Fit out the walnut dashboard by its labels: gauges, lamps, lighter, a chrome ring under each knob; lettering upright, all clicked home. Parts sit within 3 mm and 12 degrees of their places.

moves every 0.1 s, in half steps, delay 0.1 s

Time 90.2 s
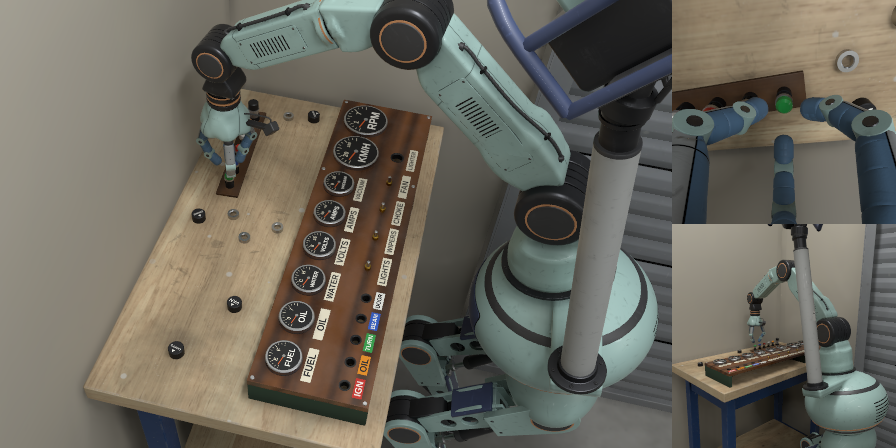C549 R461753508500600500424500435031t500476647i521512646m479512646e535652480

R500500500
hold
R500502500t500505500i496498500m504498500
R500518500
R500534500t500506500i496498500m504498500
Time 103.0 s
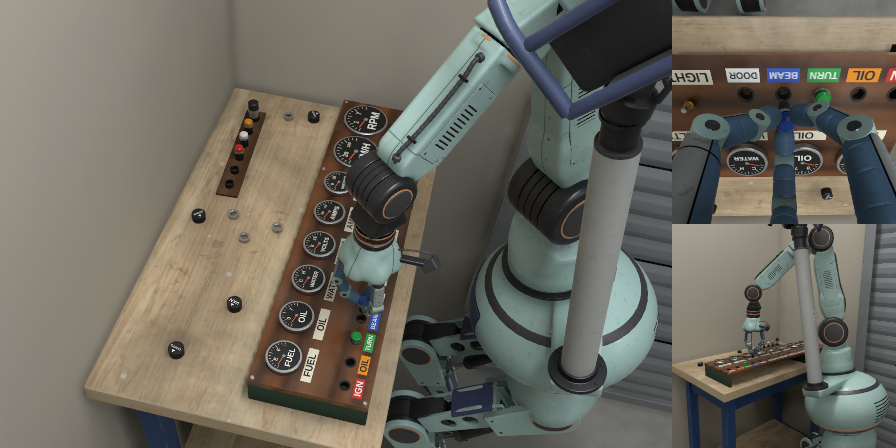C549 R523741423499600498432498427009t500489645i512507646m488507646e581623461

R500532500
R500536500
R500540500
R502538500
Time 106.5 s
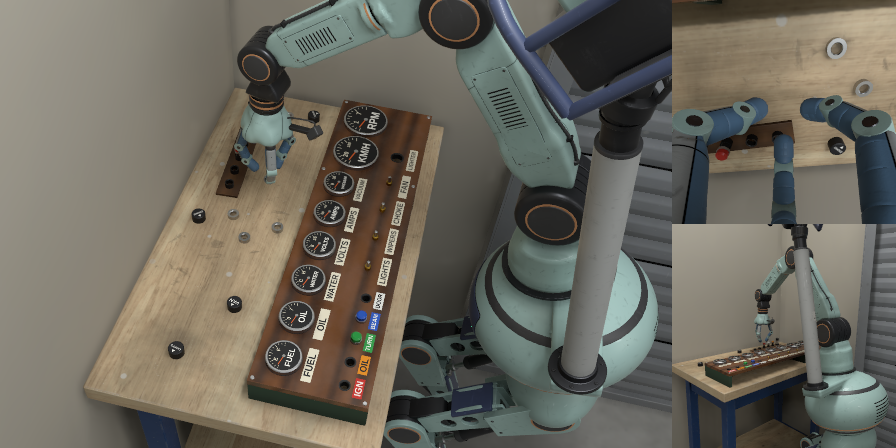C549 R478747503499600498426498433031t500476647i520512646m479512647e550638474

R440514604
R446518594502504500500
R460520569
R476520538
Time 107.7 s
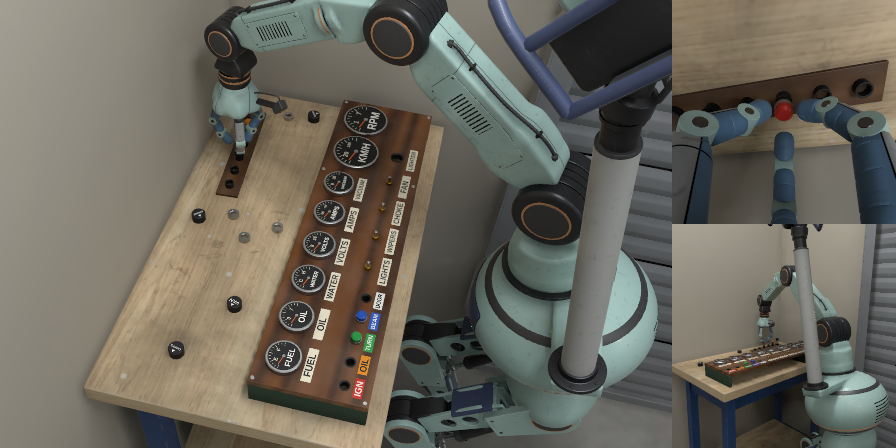C549 R464757528500600500424500435023t500480647i517510646m483510647e534657490

R500514500t500505500i496498500m505497500
Rt500505500i496498500m505497500
Rt500505500i496497500m505497500
Rt500501499i499499499m502499498
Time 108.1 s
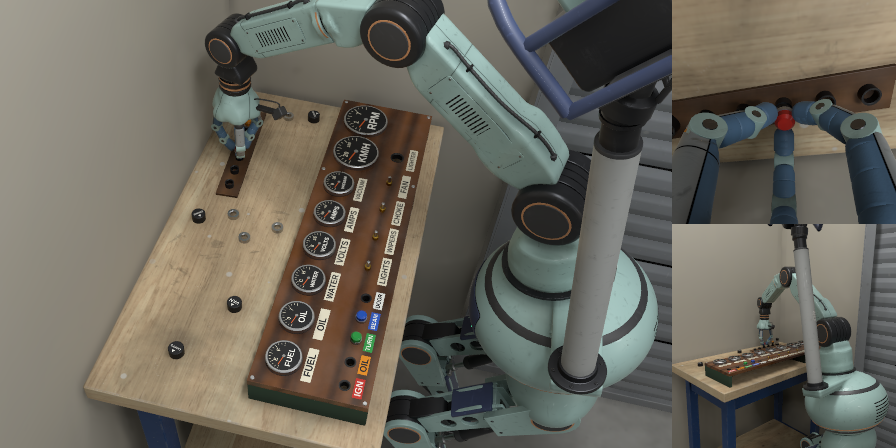C549 R464760528500600500424500435014t500485647i514508647m487508647e533659490

Rt500512493i485491490m516491489
R500498500t500523485i472484478m529483477
R500482500t500530479i465480469m535479468
R502464498t500529480i466481470
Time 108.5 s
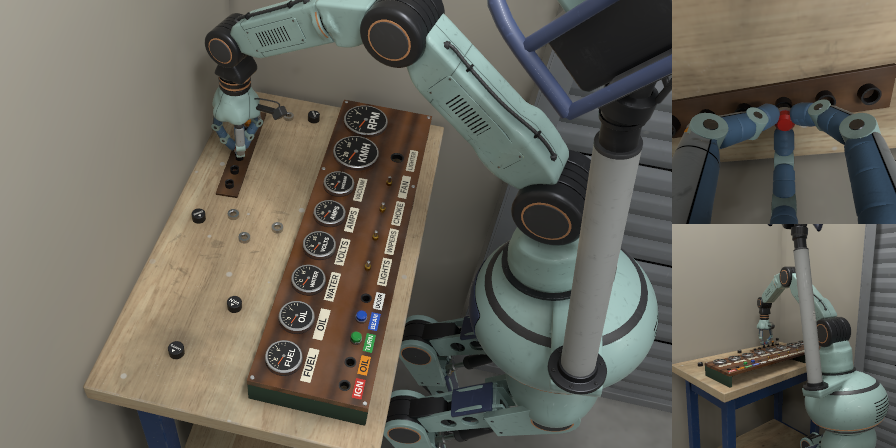C549 R464759528500600500424500435010t500487646i512507645m489506646e533659490

R506448482t500528481
R514442462m534480470
R526448433
R536458408
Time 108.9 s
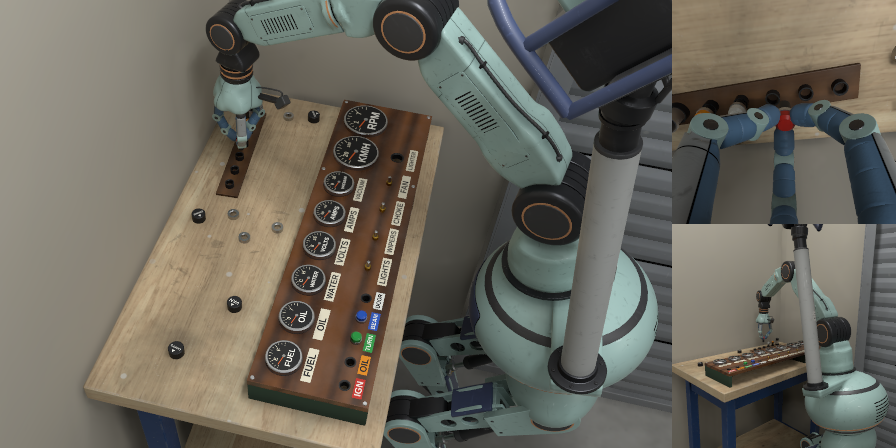C549 R466748522500600500424500435009t500488645i512507645m489506646e537652486

R543472392500502498500
R546484385
R545490381
R545494381498502500500
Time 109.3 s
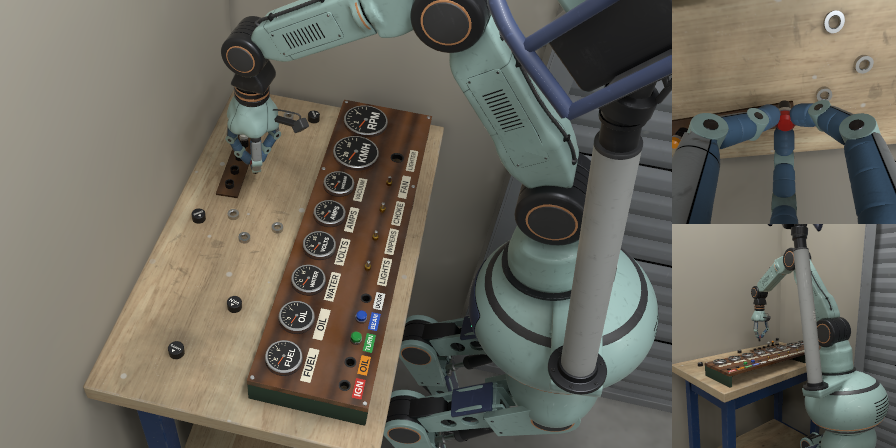C549 R475743498500600500423500436009t500488645i512507645m489506646e547640475

R547496381
R545496383500502498500
R547494381500502498500
R547494381
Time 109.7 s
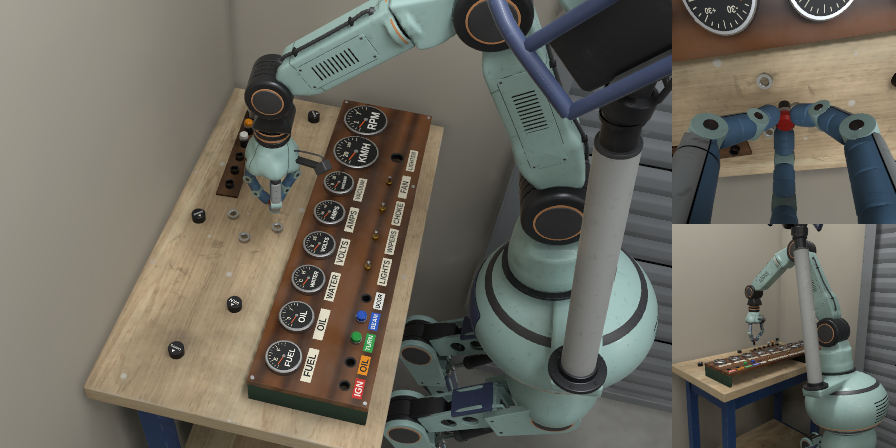C549 R485742472500600501422501437009t500488645i512507645m489506646e557632465

R545496383498502498500
R544496379
R543496382498502500500
R545494381498502500500
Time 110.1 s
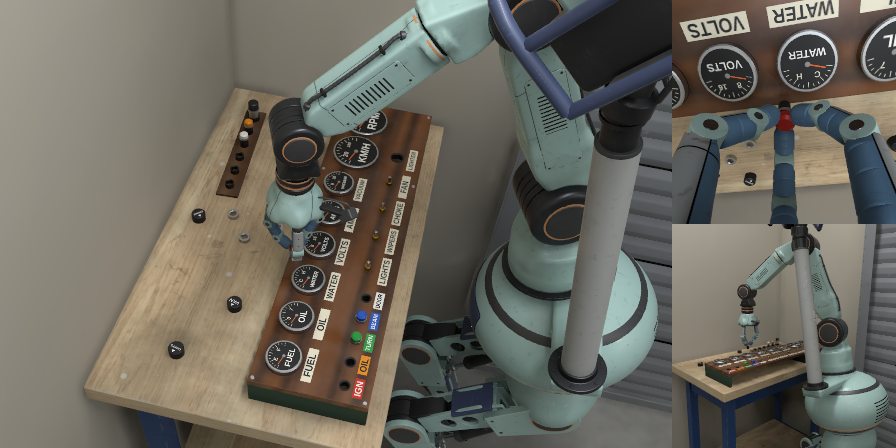C549 R495740446500600501422500438009t500488645i512507645m489506646e565628460

R545494383
R544496379498502498500
R542496380
R542496380498502498500
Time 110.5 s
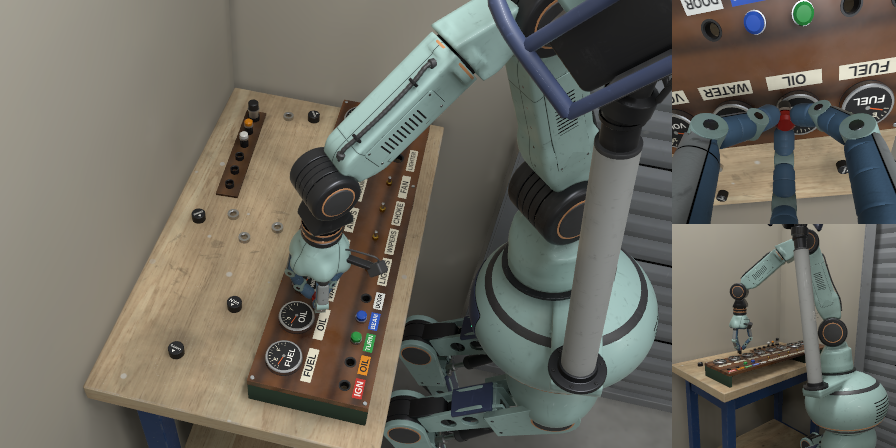C549 R505739420499600501421500439009t500488645i512507645m489506646e569627455

R542498386
R540500395
R529504420
R515508449
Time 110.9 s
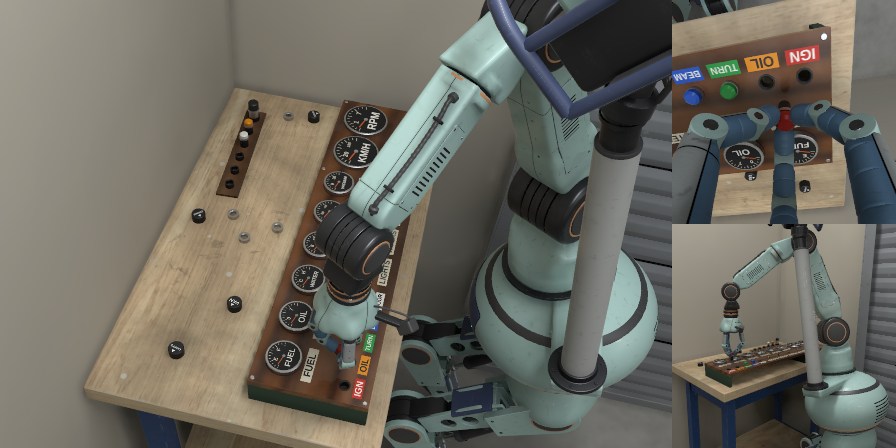C549 R514739396500600501420500440009t500488645i512507645m489506646e567628448

R507506476
hold
hold
hold
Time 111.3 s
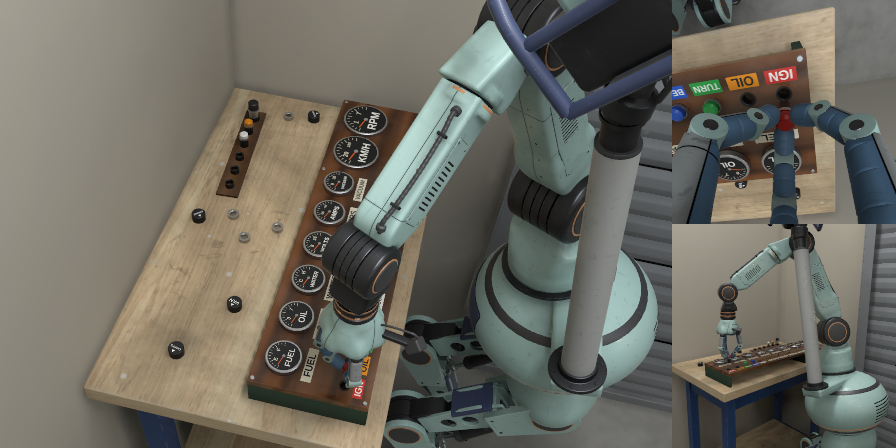C549 R516740392500600500420500440009t500488645i512507645m489506646e566629445

hold
R498516502498500500500
R498530502496500501500
R498534502
R500534500
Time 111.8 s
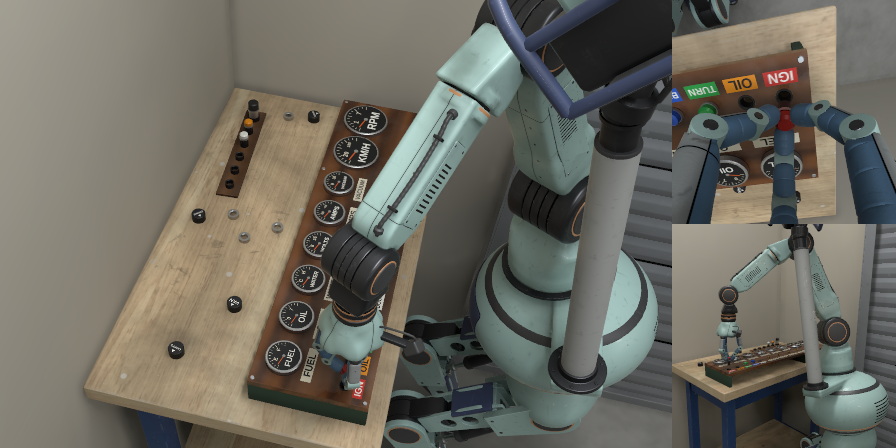C549 R515743392500600498420499440009t500488645i512507645m489506646e565629445

R500536500
R500538500i467480470m534481470
R500538500
R500532500
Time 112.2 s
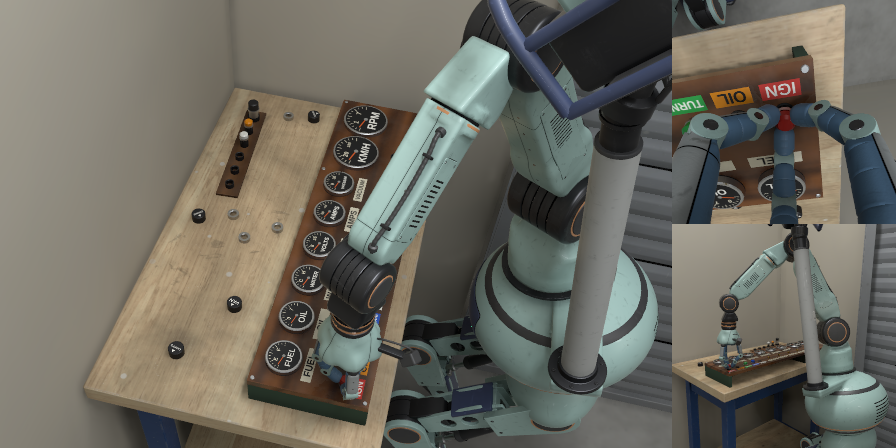C549 R515751392500600498420499440009t500488645i512507645m490506646e561632442

R500532500500500500500
R500528500i468481473m533480470
R500522500
R500514500
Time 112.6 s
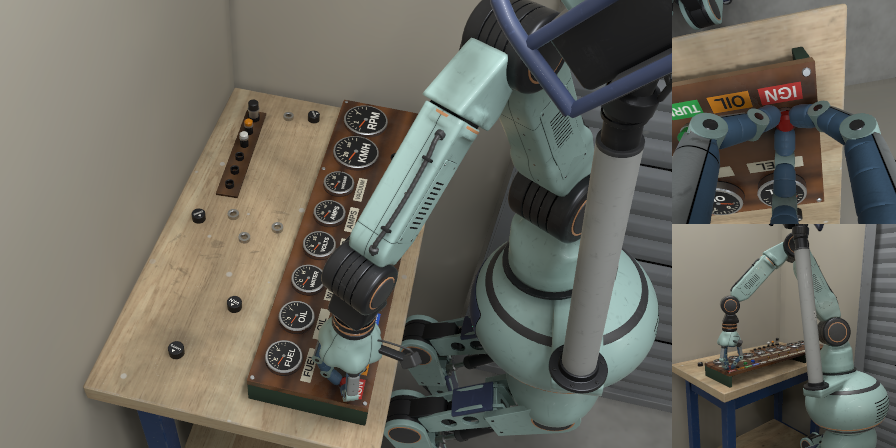C549 R516752392499600497420497440008t500488645i511507644m490507645e561632442

R500506500
R500500498
R500498498
hold
